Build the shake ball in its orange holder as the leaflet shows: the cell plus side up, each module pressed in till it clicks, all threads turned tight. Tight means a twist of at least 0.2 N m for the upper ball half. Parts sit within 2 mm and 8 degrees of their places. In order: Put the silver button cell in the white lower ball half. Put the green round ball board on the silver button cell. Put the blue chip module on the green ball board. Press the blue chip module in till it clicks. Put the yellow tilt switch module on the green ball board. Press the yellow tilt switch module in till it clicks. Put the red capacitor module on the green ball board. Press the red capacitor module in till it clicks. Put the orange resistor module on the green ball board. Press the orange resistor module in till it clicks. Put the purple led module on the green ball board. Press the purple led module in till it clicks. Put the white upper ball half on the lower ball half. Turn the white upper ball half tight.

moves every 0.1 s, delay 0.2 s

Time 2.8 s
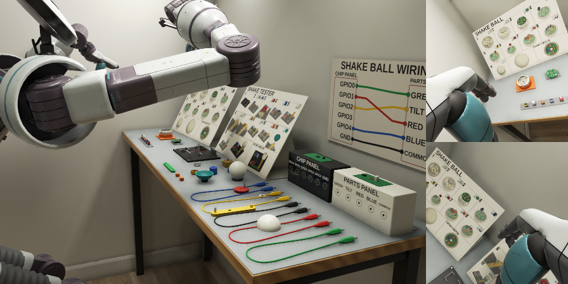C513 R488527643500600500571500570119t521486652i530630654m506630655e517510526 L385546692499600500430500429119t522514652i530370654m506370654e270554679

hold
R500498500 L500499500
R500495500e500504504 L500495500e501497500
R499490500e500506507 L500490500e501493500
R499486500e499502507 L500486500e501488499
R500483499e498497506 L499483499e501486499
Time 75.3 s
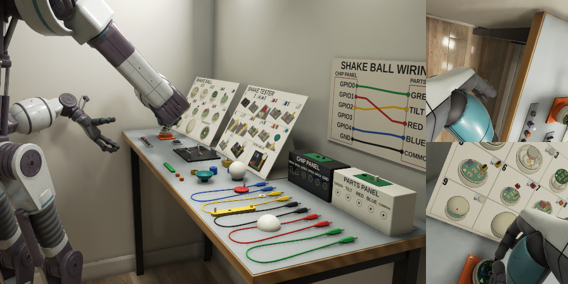C513 R448594715500600500597500525000t524545633i527569636m509555579e462551600 L386599699594511467502403474119t522514652i530370654m506370654e269576615

hold
R499502500500501499500
R499504500
R499504500500500499500
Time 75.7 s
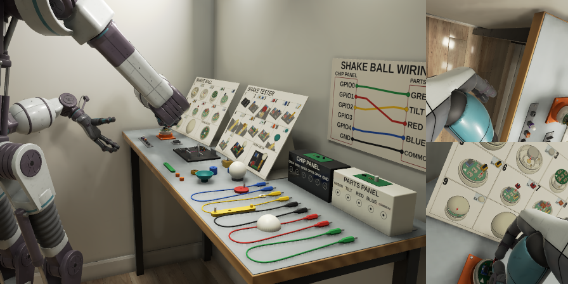C513 R449595715501600500597499525000t524545633i527569636m509555579e461551600 L385598699594511467502403474119t522514652i530370654m506370654e269576615

hold
R500501500
R500502500
hold
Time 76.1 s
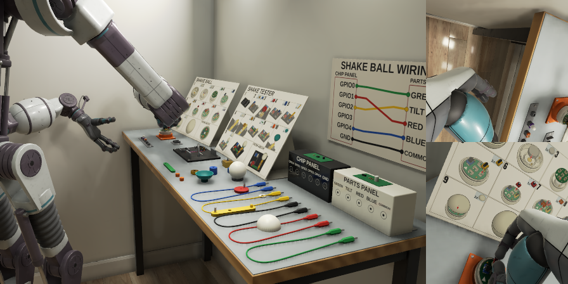C513 R448596715502600500597498525000t524545633i527569636m509555579e461551600 L385599699594511467502403474119t522514652i530370654m506370654e269576615

R500502500
hold
hold
hold
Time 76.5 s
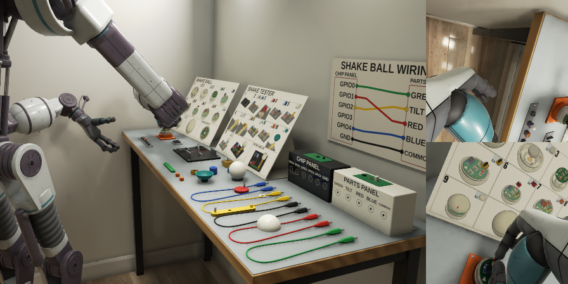C513 R448596715502600500597498525000t524544633i527569635m509555579e461551600 L385598699594511467502403474119t522514652i530370654m506370654e269576615

hold
hold
R500500500501498501500
R500498500501497502500
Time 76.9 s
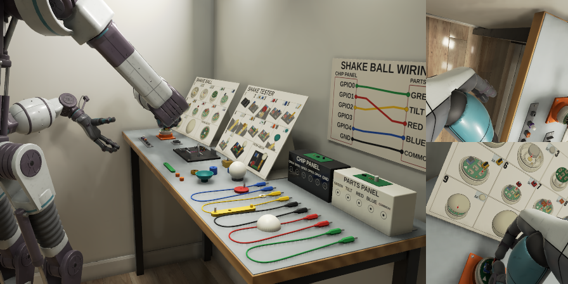C513 R448596715502600500597498525000t524544633i527569635m509555579e461551600 L385599699594511467502403474119t522514652i530370654m506370654e269576615

R500498500500498502500
R500499500500499501500
R500501500
R500501500
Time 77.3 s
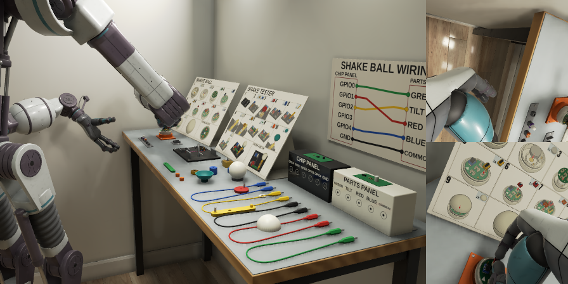C513 R448596715500600501596500528000t524544633i527569635m509555579e462551599 L386598699594511467502403474119t522514652i530370654m506370654e269576615

R501501500
R500502500
hold
hold
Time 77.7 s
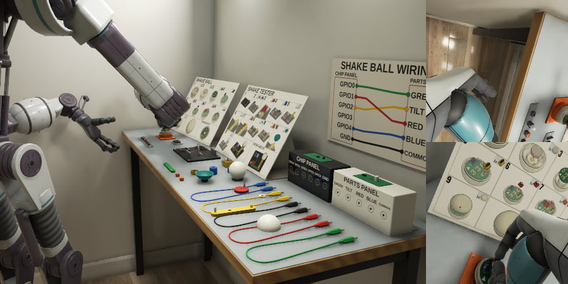C513 R448596715499600501596500528000t524544633i527569635m509555579e462551598 L386598699594511467502403474119t522514652i530370654m506370654e269576615

hold
Rt500502499i500498499
R501501500t500499500i500499500
Ri500501500
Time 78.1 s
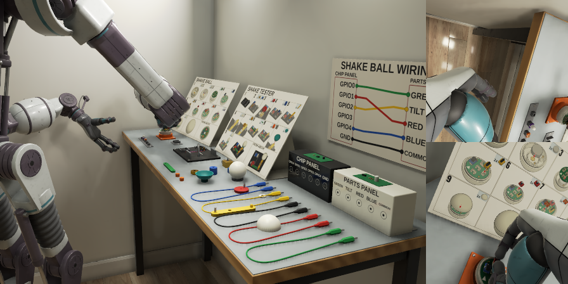C513 R448596715499600501596500528000t524544633i527569635m509555579e462552598 L385598699594511467502403474119t522514652i530370654m506370654e269576615

Rt500499500
Rt500499500i500502500
Rt500498500i500502500
Rt500495500i499507500m500499506
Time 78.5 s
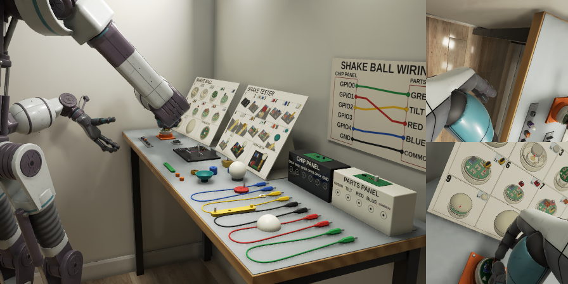C513 R448597715499600501596500528000t524543633i527570635m509555579e462552598 L385599699594511467502403474119t522514652i530370654m506370654e269576615

Rt500496500i499506500m500500507
Rt500498500m500500507
Rm500500507
Rm500500506
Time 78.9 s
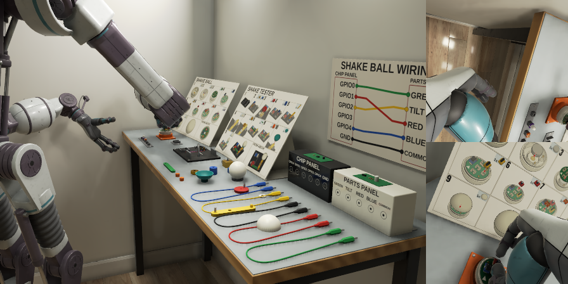C513 R448597715499600501596500528006t524539633i526577635m509554585e462552598 L385599699594511467502403474119t522514652i530370654m506370654e269576615

Rm500500505
R499498500
R500494500
R499492500
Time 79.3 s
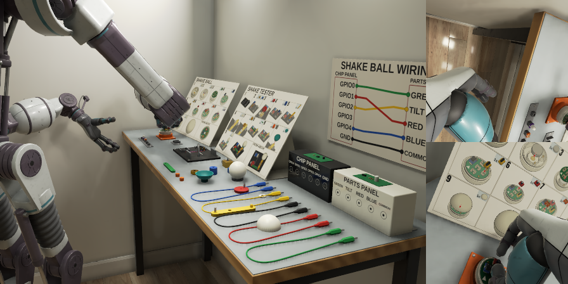C513 R448597715499600501596500528006t524539633i526577635m509554592e462552598 L385599699594511467502403474119t522514652i530370654m506370654e269576615

R498493499501500499500
R495495498502499498500
R492498497504498498500
R491500497504498498500
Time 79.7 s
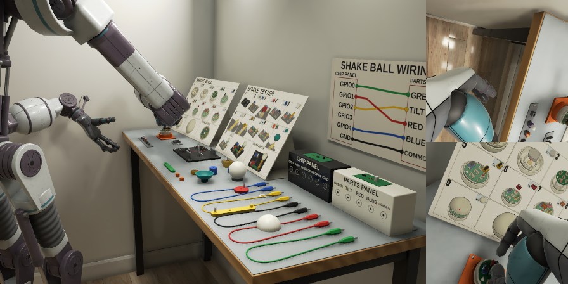C513 R447594715500600502596499528006t524539633i526577635m509554593e462551598 L385599699594511467502403474119t522514652i530370654m506370654e269576615

R493502497503499498500
R496503499502499498500
R498506500
R500508500
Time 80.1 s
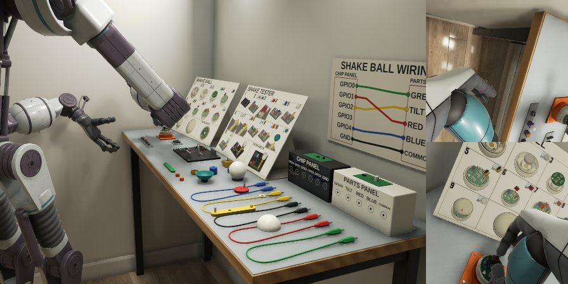C513 R444593714504600507595494530006t524539633i526577635m509554593e462553596 L385598699594511467502403474119t522514652i530370654m506370654e269576615

R500508500
R499509499e501500499
R499511499
R500512500
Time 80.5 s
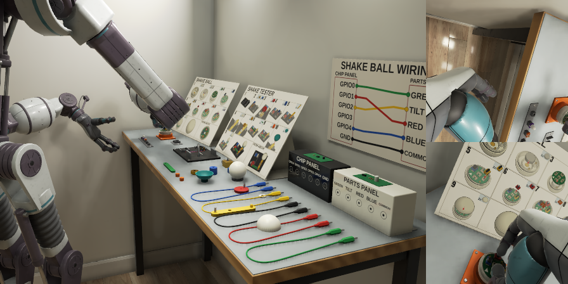C513 R444595714505600508595493531006t524539633i527576634m509554593e462553595 L385598698594511467502403474119t522514652i530370654m506370654e269576615

Ri499501503
R498510499i499502505
hold
R498507499i499503506
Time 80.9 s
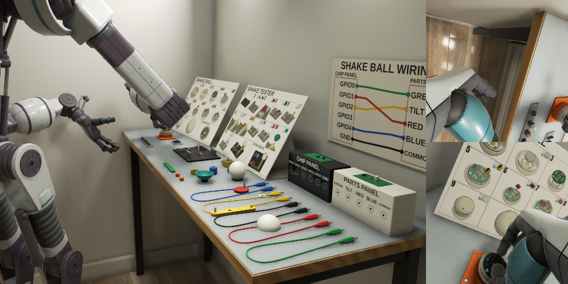C513 R445596714505599509595492530005t524539633i527576632m509554593e462553595 L385599698594511467502403474119t522514652i530370654m506370654e269576614

R498502499
R499498500i499503505
R500494500i499503504
R500490500
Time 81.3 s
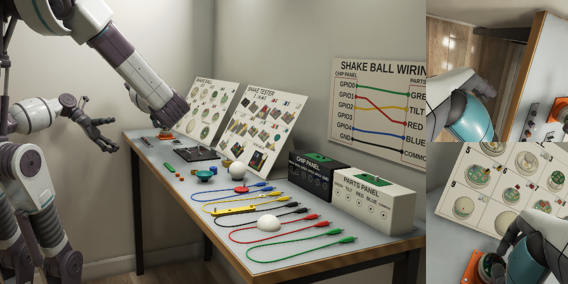C513 R444595714505600508595493531006t524539633i527577636m509554593e462553596 L385599698594511467502403474119t522514652i530370654m506370654e269576614

R500488500i499501500
R500490500i500498497
R500496500i501498497
hold
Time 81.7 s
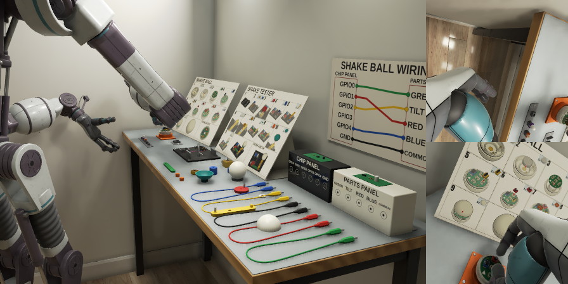C513 R444590714504600508595494531007t524539633i526579638m509554593e463552596 L385598699594511467502404474119t522514652i530370654m506370654e269576615

hold
hold
hold
R495500494t500498500i499503500
R490499487499501501500
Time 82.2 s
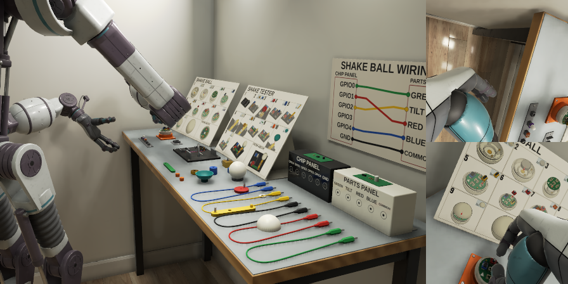C513 R444590714504600508595494531006t524539633i527577636m509554593e463552596 L386598699594511467502403474119t522514652i530370654m506370654e269576615

R484500479498501501500e500504492
R480500474497501501500e499505491
R476501469497501501500e497508489
R473502466496502502500e494510487
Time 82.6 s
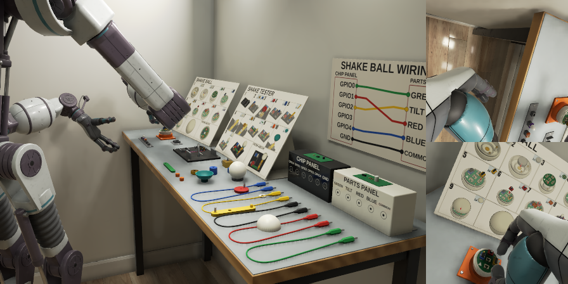C513 R439590707503600506595495530009t524537633i526580636m509554593e462554593 L386598699594511467502403474119t522514652i530370654m506370654e269576615

R475507468496502502500e493511487
R479513473497501502500e493510488
R486521481497501501500
R493521491
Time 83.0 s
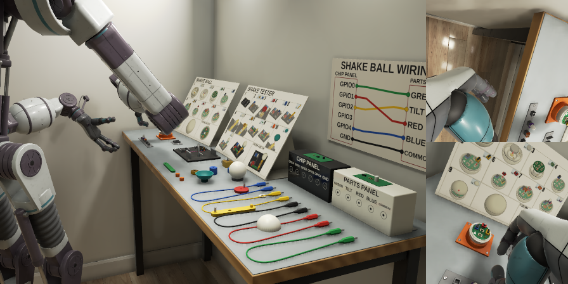C513 R427593692500600502596499528009t524537633i526580636m509554593e460558587 L385599699594511467502403474119t522514652i530370654m506370654e269576615

R497520496
R499516499
R500509500
R500504500
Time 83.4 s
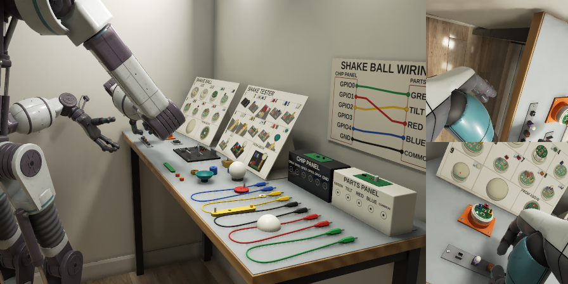C513 R425600689500600500596500527009t524537633i526580636m509554593e458561584 L386598699594511467502403474119t522514652i530370654m506370654e269576615

R500503499
hold
hold
hold
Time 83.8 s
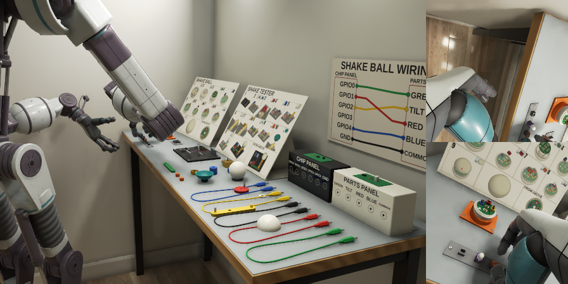C513 R425602689500600500596500527009t524537633i526580636m509554593e458561584 L385598699594511467502403474119t522514652i530370654m506370654e269576615

R501503500t500504500i500496500
R501505500t501506500i501494500
R500505500t500505500
R500503500t500503500i501494500
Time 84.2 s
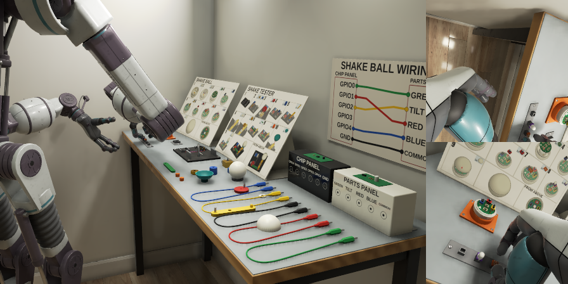C513 R425603689500600500596500527003t524541633i526576636m509554593e457561583 L385599699594511467502403474119t522514652i530370654m506370654e269576615

Ri501494500
Rt500502500i501494500
Rt500503500i500494500
Rt500504500
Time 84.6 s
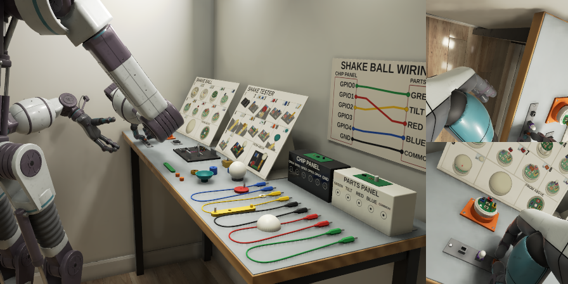C513 R425604689500600500596500527000t524544633i528569636m509554593e457562583 L385598699594511467502403474119t522514652i530370654m506370654e269576615

Rt500501499i500498499
Rt501502498i501497497m500500497
Rm500499496
Rt501504498i501495498m500499496
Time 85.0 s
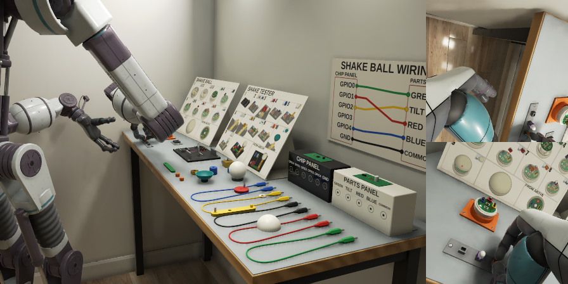C513 R425604689500600500596500527000t524543634i527568636m509554591e457562583 L385599699594511467502403474119t522514652i530370654m506370654e269576615

Rm500500496
R500499500m500500496
R499498500
R499492500m500501497
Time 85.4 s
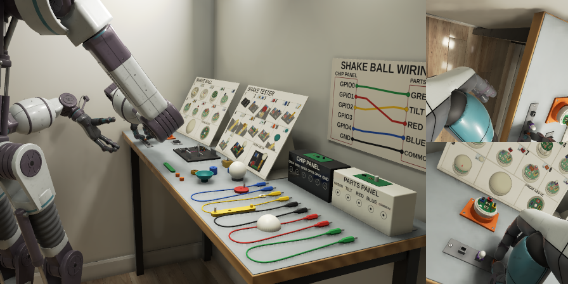C513 R425604689500600500596500527000t524543634i528568637m509554586e457562583 L386599699594511467502403474119t522514652i530370654m506370654e269576615

R500486501
R504479505e505492509
R508476511500500499500e507490514
R515477522501500497500e505488520
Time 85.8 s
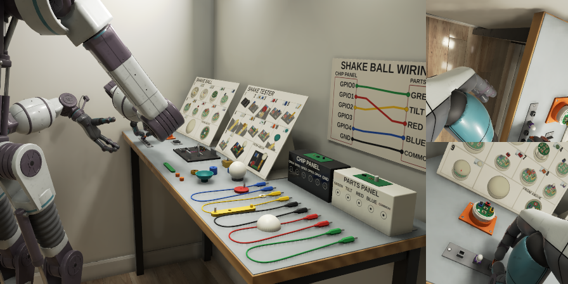C513 R426598690500600500596500527000t524543634i528568637m509555584e458560585 L385598699594511467502403474119t522514652i530370654m506370654e269576615

R520484530501500496500e503488522
R522490534502501495500e502488522
R521497532502501496500
R518502527502500496500
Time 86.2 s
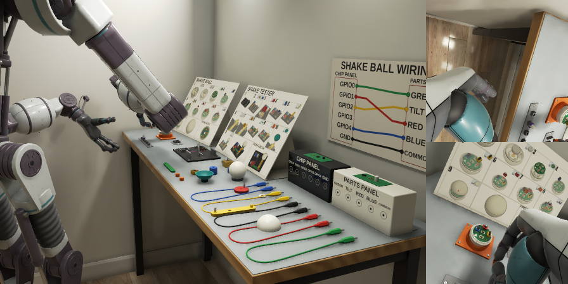C513 R434590702506600502596494527000t524543634i528568637m509555584e460555594 L386598699594511467502403474119t522514652i530370654m506370654e269576615

R515502522
R510506514501500498500
R505509507
R501509502
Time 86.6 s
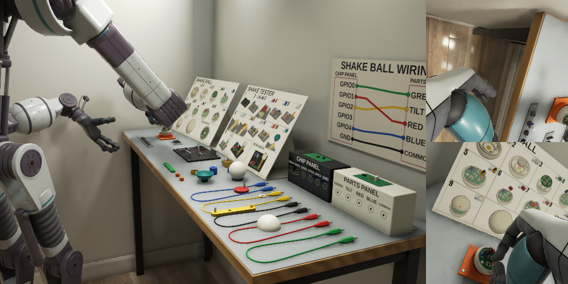C513 R441592712510599503596490526000t524543634i528568637m509555584e459553599 L386598699594511467502403474119t522514652i530370654m506370654e269576615

R500505500
hold
R500501499501500500500
hold
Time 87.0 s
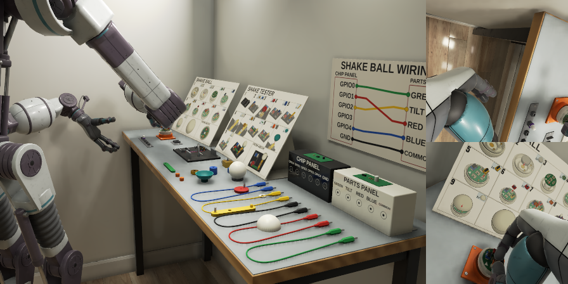C513 R441594712510599504596489526000t524543634i528568637m509555584e459553599 L385598699594511467502403474119t522514652i530370654m506370654e269576615

hold
hold
R500502499504499500500
R501503499507499500500
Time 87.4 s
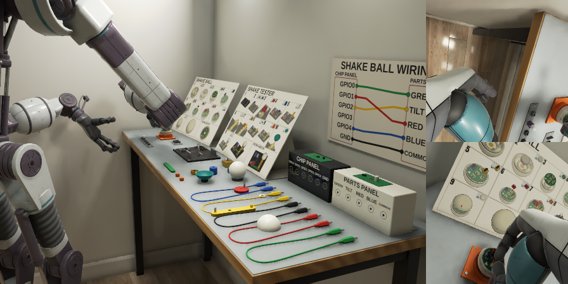C513 R441594712510599504596489526000t524543634i528568637m509555584e459553599 L385598699594511467502403474119t522514652i530370654m506370654e269576615

R501503498506500501500
hold
R500502500500500500500e503498500
R500502501
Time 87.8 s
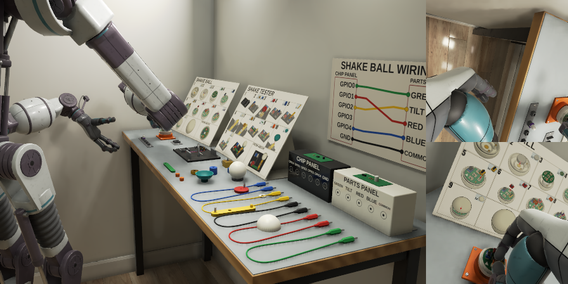C513 R441595712509599512596488526000t524543634i528568637m509555584e460555595 L386598699594511467502403474119t522514652i530370654m506370654e269576615

R500502501
R500502500
hold
hold
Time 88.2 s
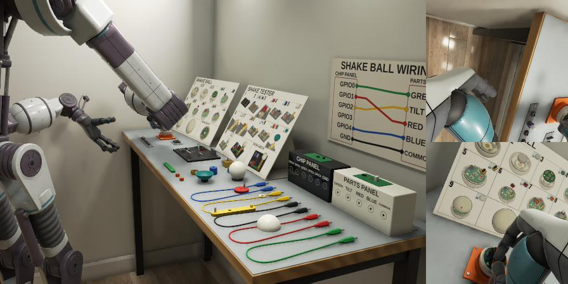C513 R441596712510599511596487526000t524543634i528568637m509555584e460554595 L385598699594511467502403474119t522514652i530370654m506370654e269576615

hold
R500499500
R500498500
hold
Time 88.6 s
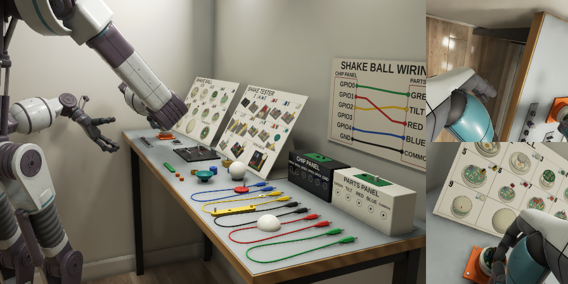C513 R441596712510599511596488526000t524543634i528568637m509555584e460554595 L385599699594511467502403474119t522514652i530370654m506370654e269576615

R500499500499500500500
R500501500
hold
R500501500
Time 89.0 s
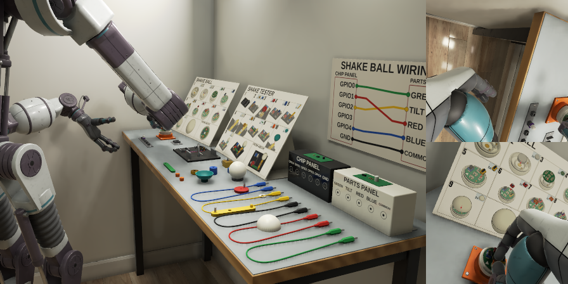C513 R441596712510599510596488526000t524543634i528568637m509555584e460554596 L385598699594511467502403474119t522514652i530370654m506370654e269576615

R500501500
hold
hold
hold
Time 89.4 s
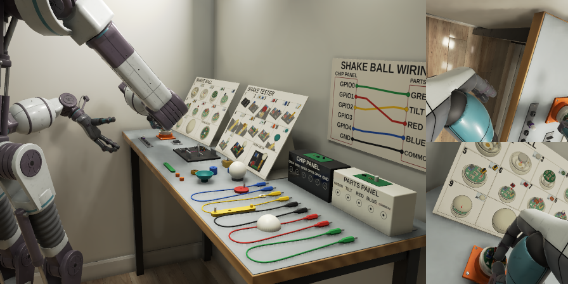C513 R441596712510599510596488526000t524543634i528568637m509555584e460554595 L386598699594511467502403474119t522514652i530370654m506370654e269576615

R500501500t500502499i500498498
Rt500501500i500499500
R500501500t500499500i500501500
hold
R500498500t500498500i500502500
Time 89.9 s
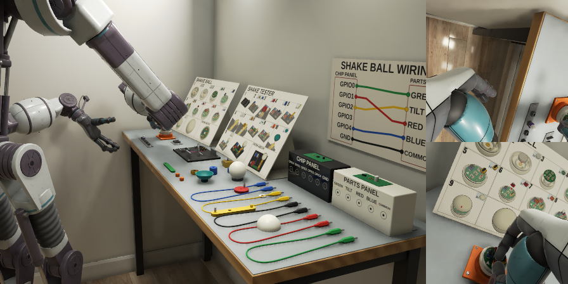C513 R441596712510599510596488526000t524543634i527568637m509555584e460554595 L385599699594511467502403474119t522514652i530370654m506370654e269576615

R500495500t500498500i500502500
R502494501499499500500t500495500i499507500m500500503
R503495501498498500500t500495500i499508499m500500506
R506497502497498500500t500497500m500500507
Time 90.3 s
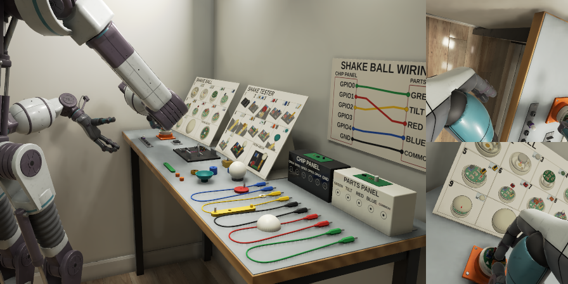C513 R441595712510599510596488526001t524541634i527570637m509555584e460554596 L385599699594511467502403474119t522514652i530370654m506370654e269576615

R508498503496497500500t500500499m500500505
R507500503496497500500t500502500m500500503
R505502502496498500500
R502506501
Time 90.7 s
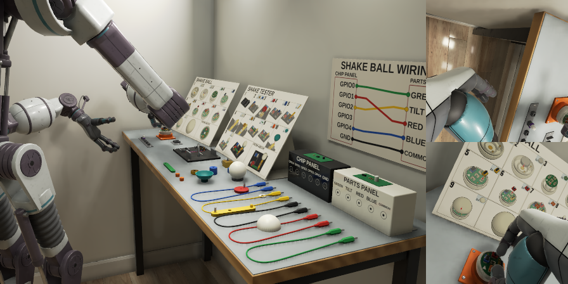C513 R444594713510599506595489531008t524538633i526577636m509554591e462552597 L385598699594511467502403474119t522514652i530370654m506370654e269576615

R500508501
R499510500i500499500
R499514499m500500501
R500517499
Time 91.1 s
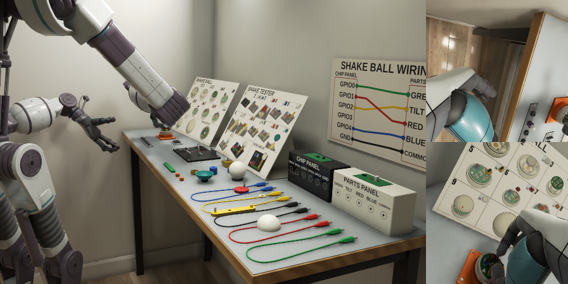C513 R445595713510599503594490532006t524540633i526578635m509554592e462552598 L385598699594511467502403474119t522514652i530370654m506370654e269576615

R500520499
R499520499499499498500t501499502e500502498
R499519499499499497500
R500519499499500497500t502499503i500498503
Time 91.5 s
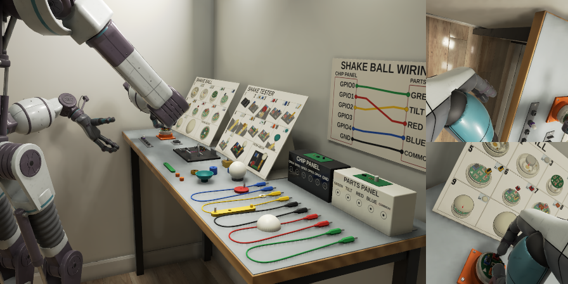C513 R445596713510599505594489532006t523540632i526578633m509554593e462552597 L385599698594511467502403474119t522514652i530370654m506370654e269576614

R500519499499500497500
Rt502499504i500497504
R500519500
R501519500496500503500t502498505
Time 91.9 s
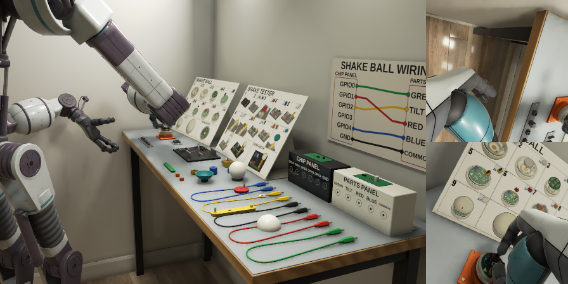C513 R445596713514599507594485532005t524541631i527578634m509554593e462552597 L385599698594511467502403474119t522514652i530370654m506370654e269576614

R501518500495500506500i499497504
R501512500496500505500t502498504
R500506499
R500500499
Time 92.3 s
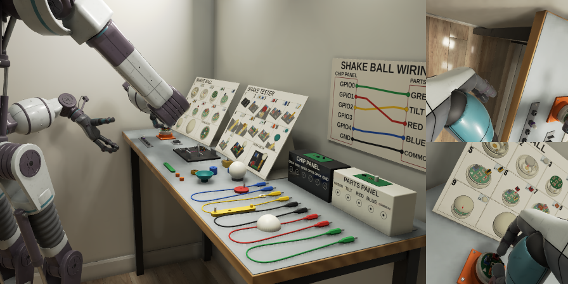C513 R445595713508600504594492532005t524539634i527576635m509554593e462552597 L385599698594511467502403474119t522514652i530370654m506370654e269576614

R499495500i499501503
R499491500500500499500t500500499
R499489499501500497500t499501498i500501500
R500494499t499501498i500501498
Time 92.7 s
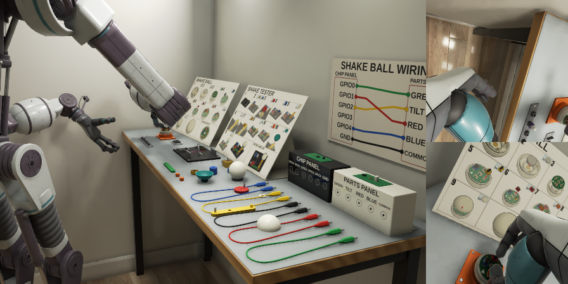C513 R445593713508600503594492532006t525538636i526576638m509554593e463551598 L385598699594511467502403474119t522514652i530370654m506370654e269576615

Ri500501497
hold
hold
hold
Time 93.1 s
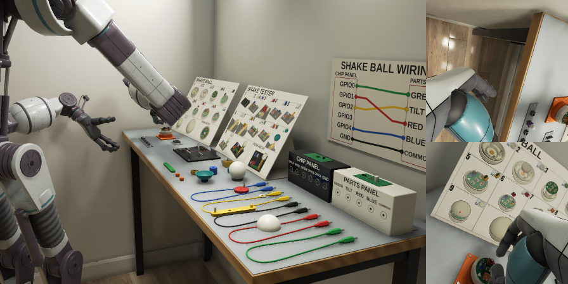C513 R445591713510599504594489532005t525540634i526577636m509554593e463551598 L386598699594511467502404474119t522514652i530370654m506370654e269576615

hold
R499503499
hold
hold
hold
